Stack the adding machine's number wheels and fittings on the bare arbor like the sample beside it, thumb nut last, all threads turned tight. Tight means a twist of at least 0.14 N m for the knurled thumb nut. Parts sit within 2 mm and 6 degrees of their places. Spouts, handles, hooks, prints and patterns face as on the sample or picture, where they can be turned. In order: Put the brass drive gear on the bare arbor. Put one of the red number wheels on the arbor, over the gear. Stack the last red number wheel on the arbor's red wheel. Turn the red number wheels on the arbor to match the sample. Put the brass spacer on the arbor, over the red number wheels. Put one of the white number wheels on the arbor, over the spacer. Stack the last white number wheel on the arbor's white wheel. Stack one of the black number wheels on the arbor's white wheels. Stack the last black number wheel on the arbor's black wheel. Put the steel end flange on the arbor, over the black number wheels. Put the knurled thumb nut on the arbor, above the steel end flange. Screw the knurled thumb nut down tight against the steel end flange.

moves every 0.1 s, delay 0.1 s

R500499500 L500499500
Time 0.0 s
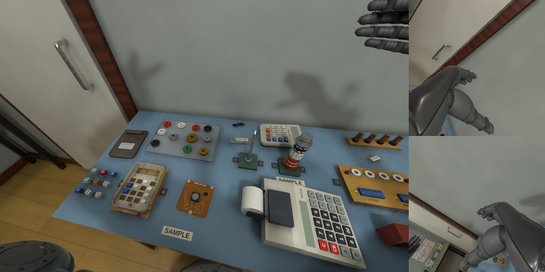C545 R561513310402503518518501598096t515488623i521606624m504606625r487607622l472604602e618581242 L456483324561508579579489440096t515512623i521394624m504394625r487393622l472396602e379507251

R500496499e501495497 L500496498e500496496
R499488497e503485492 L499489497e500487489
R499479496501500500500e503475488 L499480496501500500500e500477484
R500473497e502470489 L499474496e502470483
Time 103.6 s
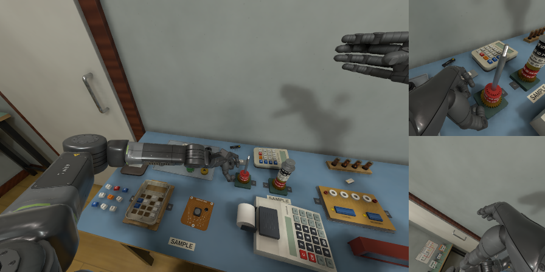C540 R566516321402503518518501598096t515488623i521606624m504606625r487607622l472604602e622579243 L533634344556578471454500411027t516483607i516424607m506457574r490460566l479462559e419580324

L512502493
L511501494500499499500
L506500496
L502499498500500500500
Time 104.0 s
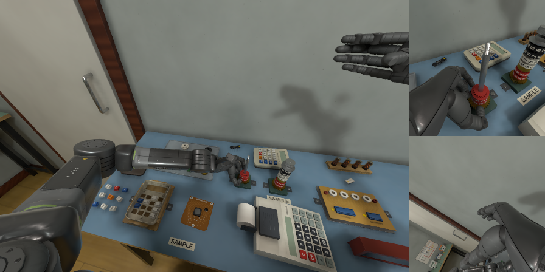C540 R566517321402503518518501598096t515488623i521606624m504606625r487607622l472604602e622579243 L538636342557577472455500411027t516483607i516424607m506457574r490460566l479462559e422584324

hold
L500499499t500497500i500503500
Lt501491500i501508500
Lt501488499i501512500
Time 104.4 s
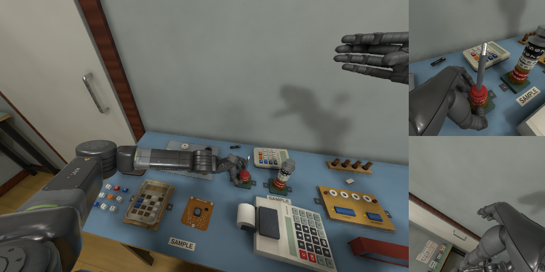C540 R566516321402503518518501598096t515488623i521606624m504606625r487607622l472604602e622579243 L538636342556578471455500411025t516481607i516426607m506457574r490460566l479462559e423583324

Li500505500
Lt500501499i500501499
Lt500498498i501506497m500500498r500500498l500499499
Lt500494497i502511495m500500497r500500497l501500497
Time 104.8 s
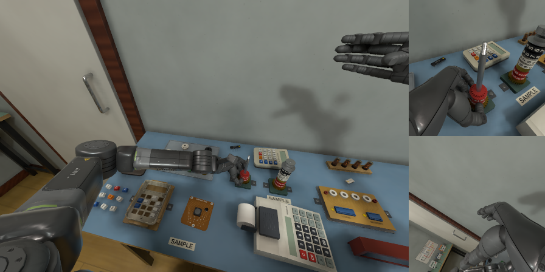C540 R566516321402503518518501598096t515488623i521606624m504606625r487607622l472604602e622579243 L538636342556578471455500411018t517477607i517431608m506457574r490460566l479461559e423583324

Lt501492497m500500497r500500497l501499497
Lt501489496i502513495m500500497r500500497
Lt501490497i502512496m500500497r500500497l501499498
Lt500494498i501508498m500500497r500500497l500500498
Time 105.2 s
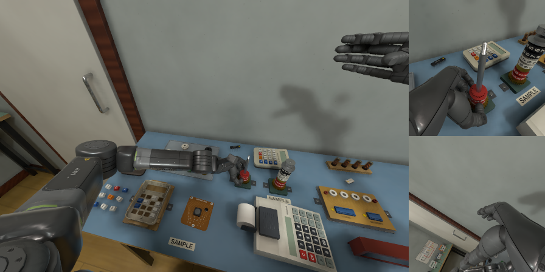C540 R566516321402503518518501598096t515488623i521606624m504606625r487607622l472604602e622579243 L538636342556578471455500411018t517477607i517431608m506456570r490460562l479460556e423583324

Lt500493498i501509497m500500497r500500497l500500498
Lt501491497i502510496m500500497r500500497l500500498
Lt501490496i502512495m500500497l500499498
Lt501489496i502513495m500500497r500499498
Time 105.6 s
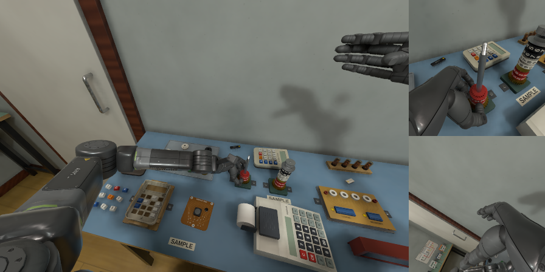C540 R566516321402503518518501598096t515488623i521606624m504606625r487607622l472604602e622579243 L538635342556578471455500411018t517477607i517432608m506456566r491460558l479460553e423583324

Lt501488495i503514494m500499498l500499499
Lr499499499l500499499
L500499498500499500500m500499499r499499499
L500499498500493500500
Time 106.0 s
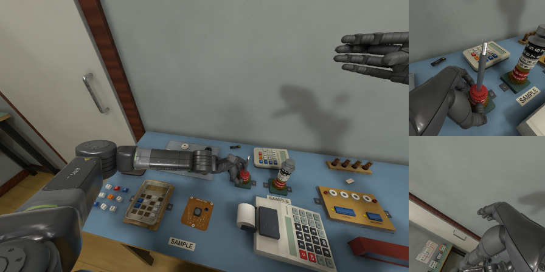C540 R566516321402503518518501598096t515488623i521606624m504606625r487607622l472604602e622579243 L538636342556578472455500411018t517477607i518431608m506455563r490459557l478459551e423584324

L500498498500487500500
L500498498500489500500r500498499
hold
hold
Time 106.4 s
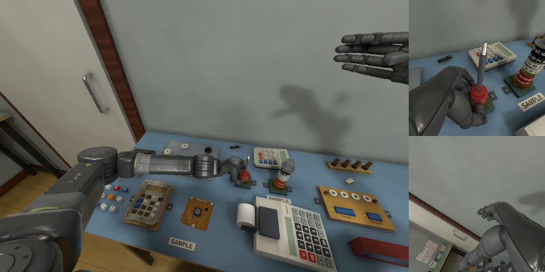C540 R566516321402503518518501598096t515488623i521606624m504606625r487607622l472604602e622579243 L538635342559578479467500405018t516477607i518431608m506455563r490457556l478458551e423589322

L500499499500499500500
Lt501491497i501511495
L500499499500499500500t500497499i500504499
Lt500501500i500499500
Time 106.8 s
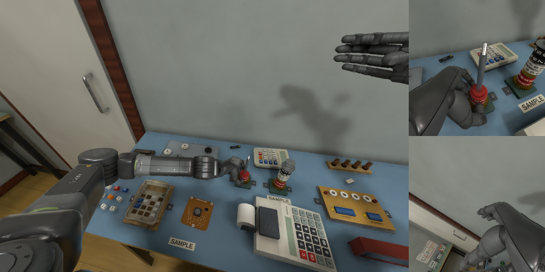C540 R566516321402503518518501598096t515488623i521606624m504606625r487607622l472604602e622579243 L538635342560578480468500405019t516477607i518431608m506455563r490457556l478458551e423589322

Lt500502500
Lt500503500i500498500
L500499499t500503500i500497500
Lt499505500i499493500m500501502r500501501l500501501
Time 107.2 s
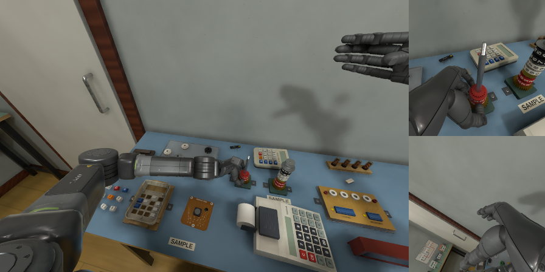C540 R566516321402503518518501598096t515488623i521606624m504606625r487607622l472604602e622579243 L538635342560578480469499405022t516479607i518429608m506455563r490457556l478458551e423589322

Lt500503500m500501506r500501502l501502503
Li499497499m500502507r500502506l501502505
Lm500501507r500501504l500501503
Lm500500505r500503504l500500502
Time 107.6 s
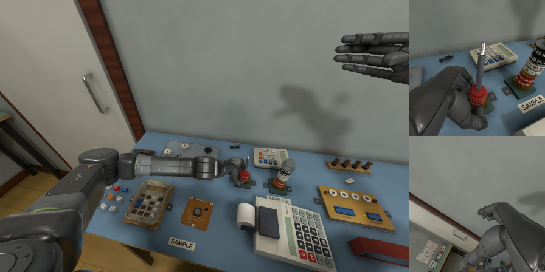C540 R566516321402503518518501598096t515488623i521606624m504606625r487607622l472604602e622579243 L538635342560578480469499405027t516483607i517424608m506457569r490459560l479461555e423589322

Lm500499504r500502504l500500502
L500498499501499500500m500499503
L500495499501495504500m500499503l500500502
L500491498502490508500r500499501
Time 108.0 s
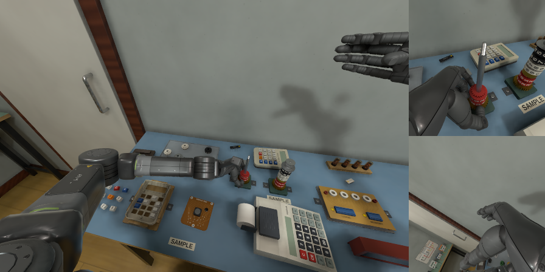C540 R566516321402503518518501598096t515488623i521606624m504606625r487607622l472604602e622579243 L538635342559578481470500405028t516483607i516424608m506456574r490461564l478461557e424589322

L501488498502486510500m500500502r500499501l501500502e521497508
L502488497502486510500r500499501e525496509
L502492497501491507500
Lm500500499
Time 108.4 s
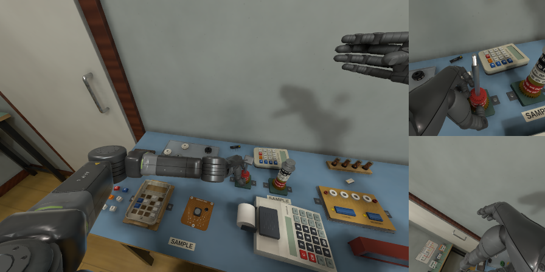C540 R566516321402503518518501598096t515488623i521606624m504606625r487607622l472604602e622579243 L538631342551586493488500401028t516483607i516424608m506456576r490460566l479461559e432588325

Lm500500498
hold
hold
hold
